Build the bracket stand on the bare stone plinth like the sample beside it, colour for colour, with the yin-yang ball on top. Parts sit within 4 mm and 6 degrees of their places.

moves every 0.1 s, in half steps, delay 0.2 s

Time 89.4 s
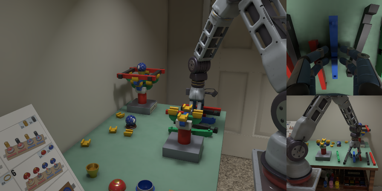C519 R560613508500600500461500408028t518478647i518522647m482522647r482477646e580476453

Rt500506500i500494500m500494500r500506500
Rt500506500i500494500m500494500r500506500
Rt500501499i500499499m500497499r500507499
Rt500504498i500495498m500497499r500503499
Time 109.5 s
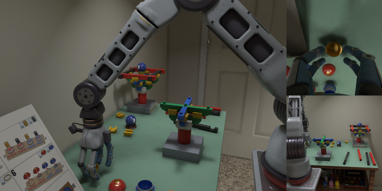C519 R460611408500600500536500593051t519466647i518534646m482534646r482467646e528484399

Rt500511500i500489500m500489500r500511500
Rt500511500i500489500m500489500r500512500
Rt500501500i500497500m500498500r500502500
Rt500506497i500487496m500492497r500508497
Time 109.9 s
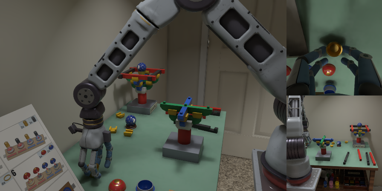C519 R460611408500600500536500593037t519473646i518527647m482526646r482474646e528484399

Rt500512495i500478492m500486494r500514494
Rt500516494i500476491m500482493r500518492
Rt500519494i500475491m500485494r500515494
Rm500492497
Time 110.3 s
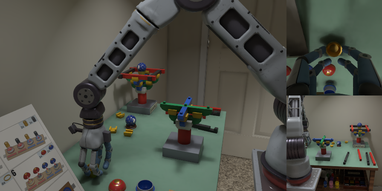C519 R460611408500600500536500593034t519474646i518525646m482513643r482488643e528484399

Rm500495499r500504499
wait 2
R500478500
R506456503
R531432513
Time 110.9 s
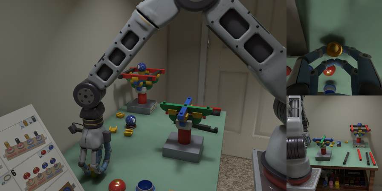C519 R460611408500600500536500593034t518475646i518525646m482506641r482494641e528484399

R558424524
R577418533
R584426537
R590432540500502498500
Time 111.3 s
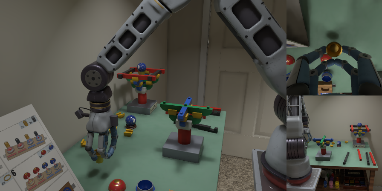C519 R467598411499600500536500593034t518475646i518525646m482506641r482494641e537476400

R592434540
R594436541
R596438543
R596442543
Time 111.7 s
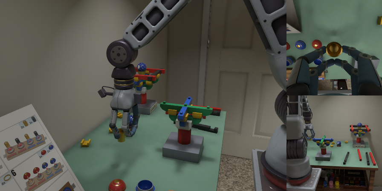C519 R485584419500600500537500593034t518475646i518525646m482506641r482494641e555465401

R596444543
R596446543
R600446543
R600450543500500498500
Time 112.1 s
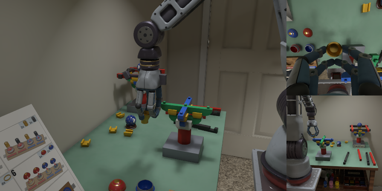C519 R505572427500600500537500593034t518475646i518525646m482506641r482494641e575457400

R602454543
R600460545
R596468543
R575488534
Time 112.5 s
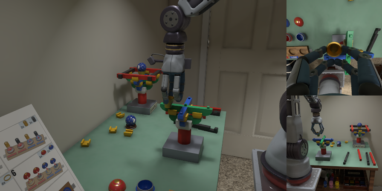C519 R525563436500600500537500593034t518475646i518525646m482506641r482494641e594453395

R552504522
R523510513
hold
R500502502500502498500
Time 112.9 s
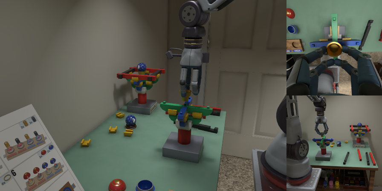C519 R539561442500600500537500593034t518475646i518525646m482506641r482494641e603453390

hold
R500500500
hold
R500504500
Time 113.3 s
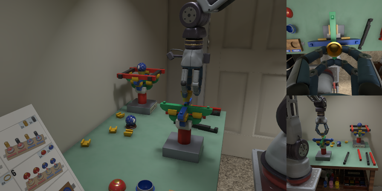C519 R539561442501600500538500592034t518475646i518525646m482506641r482494641e603453390

R500512500
R500516500
R500516500
R500512500
R500506500500500502500
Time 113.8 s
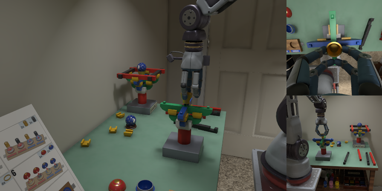C519 R539563442501600500538500592034t518475646i518525646m482506641r482494641e602453391

hold
hold
R500504500500490500500
R502502502500482498500
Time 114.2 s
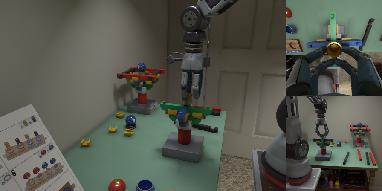C519 R539564442500600500538500592033t518475646i518525646m482506641r482494641e602453391

R502502502500478498500
R500502504500478500500
R500502502
R500502500500494500500
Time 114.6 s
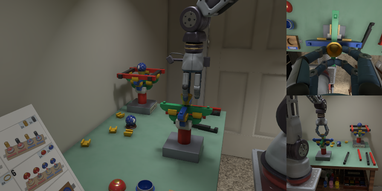C519 R539564443501600500527500596033t518475646i518525646m482506641r482494641e601453391

hold
R500502500
hold
R502502502500496500500
R502502502500488500500
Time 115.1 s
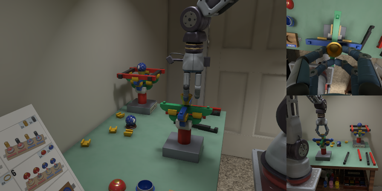C519 R539564443500600500523500597033t518475646i518525646m482506641r482494641e601453391

R502502502500480500500
R500502502500478498500
R500502502500482498500
R500502502
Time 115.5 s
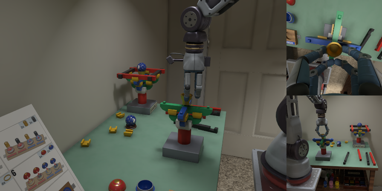C519 R539564443500600500514500599033t518475646i518525646m482506641r482494641e602453391

R500502500500496500500
R500502500
hold
hold
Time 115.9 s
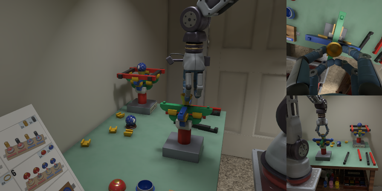C519 R539564444500600501507499600033t518475646i518525646m482506641r482494641e601453391

R500502502500492500500
R500502502500484500500
R500502504500478500500
R500502504500478500500
R500502502500486498500
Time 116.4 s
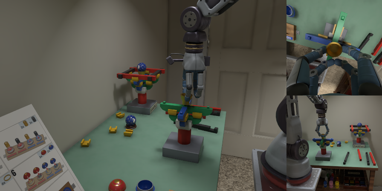C519 R539564444500600501502499600033t518475646i518525646m482506641r482494641e601453391

hold
R500502500
hold
hold
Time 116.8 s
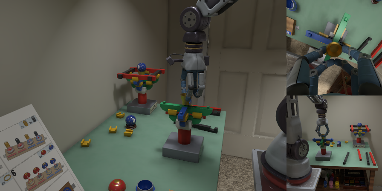C519 R539564444500600501492499600033t518475646i518525646m482506641r482494641e601453392

R500502502500490500500
R500502502500482500500
R500502504500478500500
R500502504500480500500
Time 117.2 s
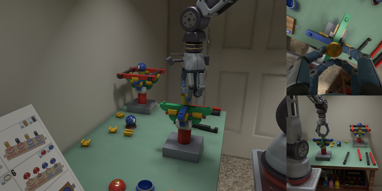C519 R539564444500600501490499599033t518475646i518525646m482506641r482494641e601453392

R500502502500486500500
hold
hold
R500502502500490500500
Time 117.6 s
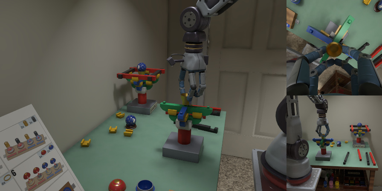C519 R539564445500600501477499597033t518475646i518525646m482506641r482494641e601453392

R500502504500482500500
R500502504500478498500
R500502504500480498500
R500502502500486500500
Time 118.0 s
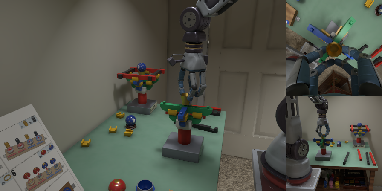C519 R539564445500600501471499596033t518475646i518525646m482506641r482494641e601453392

hold
hold
hold
R500500502500492498500
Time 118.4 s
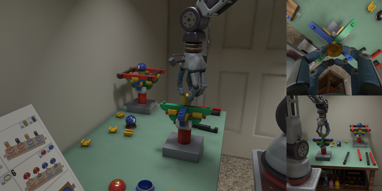C519 R539564446500600501461499592033t518475646i518525646m482506641r482494641e600453392

R498500502500482498500
R498502504500478500500
R498502504500478500500
R500500502500486500500
hold
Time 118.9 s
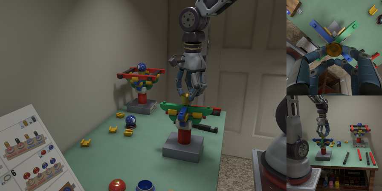C519 R539564446500600501453499588033t518475646i518525646m482506641r482494641e600453393

hold
hold
R500502500
hold
R500502500
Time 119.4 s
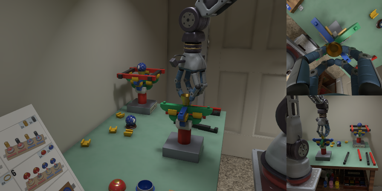C519 R539564446500600501447499585033t518475646i518525646m482506641r482494641e600453393

hold
hold
R500502502500496500500
R500504502500490500500
R500504502
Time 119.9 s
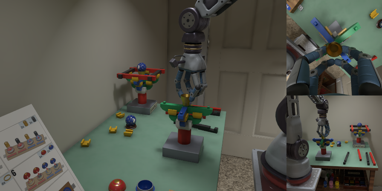C519 R539565446500600501447499585033t518475646i518525646m482506641r482494641e599453393

R500504500
hold
hold
hold
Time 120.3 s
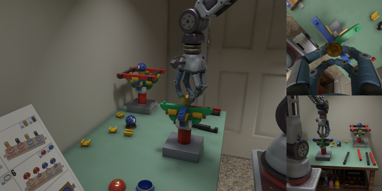C519 R539566447500600501444499583033t518475646i518525646m482506641r482494641e599453394

Rt500509498i500487497m500498499r500502499
Rt500501500i500499500m500499500r500501500
R500502500t500499500i500501500m500501500r500499500
R500502500
Rt500499500i500500499m500501500r500499500
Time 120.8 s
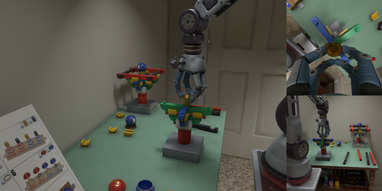C519 R539566447500600501444499583035t518474647i518526647m482507641r482494641e599453394

Ri500501500m500501500r500499500
Rt500495500i500504500m500506501r500494501
Rt500491499i500508500m500517503r500483503
Rt500491500i500508500m500522504r500478504
Rt500495500i500505500m500519504r500481504
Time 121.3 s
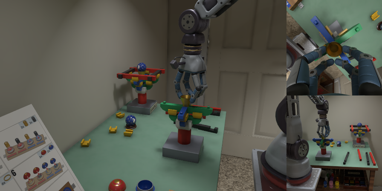C519 R539566447500600501444499583040t518472647i518528646m482509642r482491641e599453394

Rt500500501i500501500m500512502r500487502
Rt500502500m500506501r500493501
hold
Rr500498501
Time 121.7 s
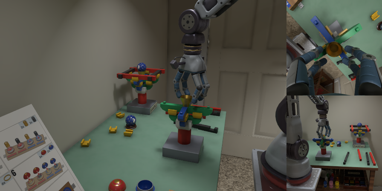C519 R539566447500600501444499583054t518464647i518535646m482530646r482470646e599453394

Rm500501500
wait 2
R500484500
R496466502500502500500
R477452512500510500500
R451452525500520500500t500502500i500498500m500499500r500502500
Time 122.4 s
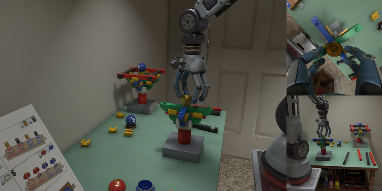C519 R539565447500600501444499583052t518466646i518534646m482533646r482466647e599453393

R425468540500526500500t500503500i500496500m500496500r500505500
R410490548500530500500t500507499i500490499m500491499r500510498
R402512552500530500500t500501500i500499500m500499500r500502500
R404522550500530502500t500499500m500502500r500497500
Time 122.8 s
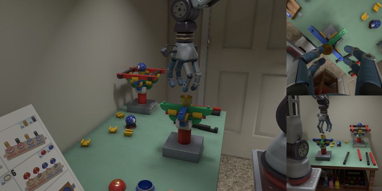C519 R532557450500600501451499587051t518467646i518534646m482533646r482467647e596453396

R408536548500530502500r500495501
R410546547500532502500
R415558545500532500500t500499500
R421566542500530500500
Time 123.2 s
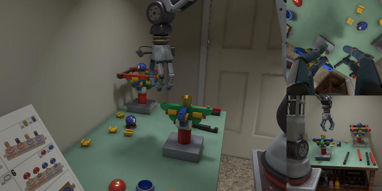C519 R511560461500600500473500596046t518469646i518531646m482531646r482469647e579457409

R429576539502530502500
R438584533502530502500
R449594527502530502500
R457600521500530502500
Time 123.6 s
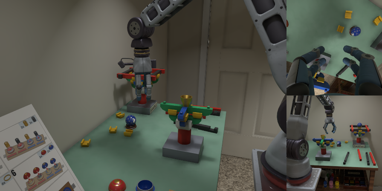C519 R497571469501600500492500600048t518468646i518532646m482532646r482468647e562466420

R470600515500530502500
R481596512500528502500
R491578505502522500500
R496556502502516500500
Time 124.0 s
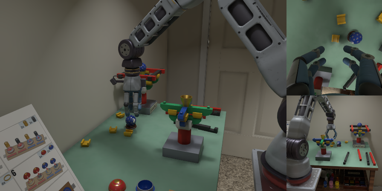C519 R486592474500600500516500599048t518468646i518532646m482532646r482468647e549476429

R498528500
hold
hold
hold
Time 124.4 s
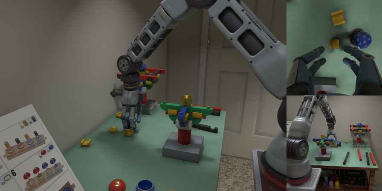C519 R485605475500600500527500596048t518468646i518532646m482532646r482468647e544482432

hold
R500520500t500503500i500497500m500497500r500504500
R500540500t500504500i500496500m500496500
R500552500t500504500r500504500
R500546500t500504499i500494499m500494499r500507498
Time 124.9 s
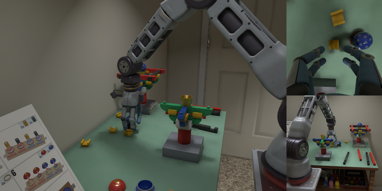C519 R485607475500600501527499596046t518469646i518531646m482531646r482469647e543482433

R500530500t500501500i500499500m500500501r500501500
Rt500502500i500496500m500497500r500504500
Rt500500501i500501501m500501501r500498501
Ri500499500m500499500r500501500
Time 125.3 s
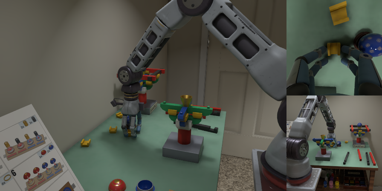C519 R485615475500600501527499596038t518473646i518526646m482527646r482474646e540486435

Rt500503500i500497500m500496500r500504500
Rt500507500i500493500m500492500r500508500
Rt500510500i500490500m500489500r500510500
Rt500511500i500489500m500489500r500507500
Rt500499500i500501500m500495500r500505500
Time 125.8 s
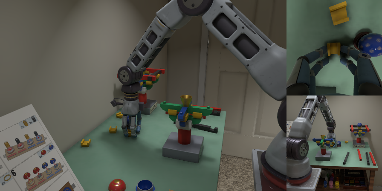C519 R485615475500600501527499596030t518477647i518523647m482522647r482479647e540486435

Rt500503499i500496499m500499500r500501500
Rt500509496i500486495m500493497r500509497
Rt500516495i500478492m500484493r500516493
Rt500520493i500473489m500479490r500521490
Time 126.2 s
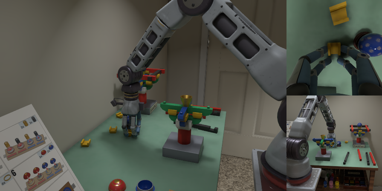C519 R485614475500600501527499596029t518478647i518523648m482515647r482484647e540486435

Rt500519493
Ri500472489m500488494r500512494
Ri500473489
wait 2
R500482500500498500500
R500462500500494500500
R504446498500482500500
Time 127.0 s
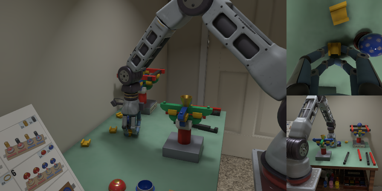C519 R485615475500600501527499596026t518480647i518522647m482506643r482494642e540486435

R509444495500470500500
R513440493500462500500
R517440490500460500500
R521442488498460500500
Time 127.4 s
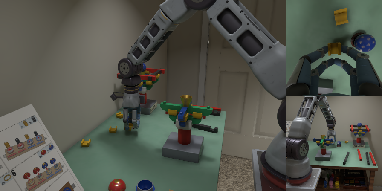C519 R486606475500600501516499599026t518480647i518522647m482506643r482494642e544481432

R524442485500460500500
R526444485500460500500
R528444481500460500500
R530448483500460500500
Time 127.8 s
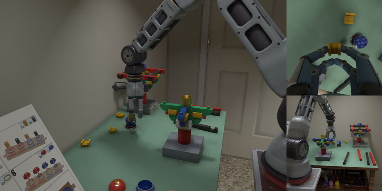C519 R490594473499600501488499599026t518480647i518522647m482506643r482494642e551474428

R532448481500458500500
R534450480500458498500
R535450478500460498500
R537454478500460500500
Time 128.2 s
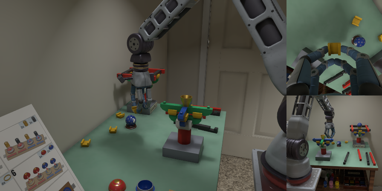C519 R495584469499600501464499593026t518480647i518522647m482506643r482494642e559468422

R539454478500460500500
R539456478500460500500
R539456476500460500500
R543458475500460500500
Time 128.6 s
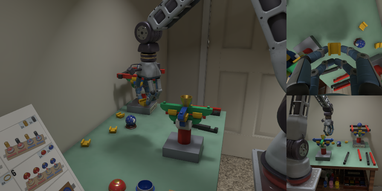C519 R503573465499600501437498577026t518480647i518522647m482506643r482494642e569462416

R545462475500460498500
R547470473500460498500
R543480475500462500500
R532494479500470500500
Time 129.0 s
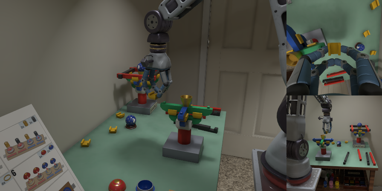C519 R511565459498600501418498557026t518480647i518522647m482506643r482494642e578457409

R519510488500480500500
R509512495500490498500
hold
hold
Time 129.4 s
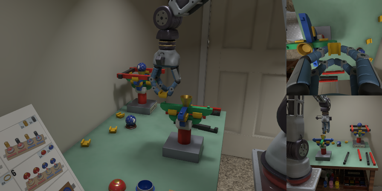C519 R518563455498600501407498538026t518480647i518522647m482506643r482494642e585455404

hold
R498510500
R498520500500498502500
R498526500
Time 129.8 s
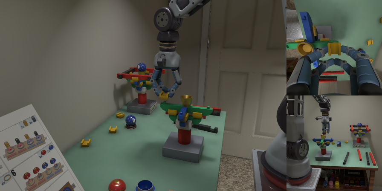C519 R519564455499600501407499536026t518480647i518522647m482506643r482494642e584455404

R500520500
R500512500
hold
hold
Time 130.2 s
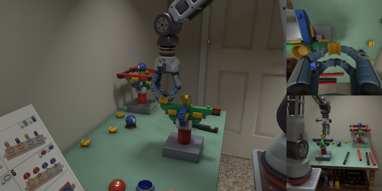C519 R518568455498600501407498536026t518480647i518522647m482506643r482494642e583456405

hold
Rt500509497i500486495m500494497r500506497
Rt500500499i500499500m500499500r500501500
Rt500499500i500501500m500501500r500499500
hold
Rt500499500i500501500m500501500r500499500
Rm500501500r500499500
Rt500496499i500504499m500505500r500495500
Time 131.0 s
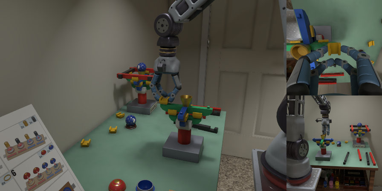C519 R518569455498600501407498536030t518478647i518524648m482507643r482493643e583456406

Rt500493499i500507499m500515502r500485502
Rt500492500i500508499m500519503r500481503
Rt500495500i500505500m500517503r500483503
Rt500499500i500501500
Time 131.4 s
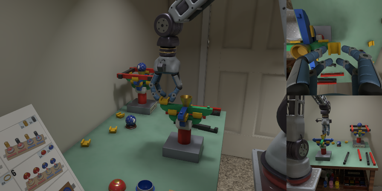C519 R518569455498600501407498536037t518474646i518527647m482512643r482488643e583456406

Ri500499500m500505501r500495501
Rm500503500
Rr500498500
Rm500501500
Rr500499500
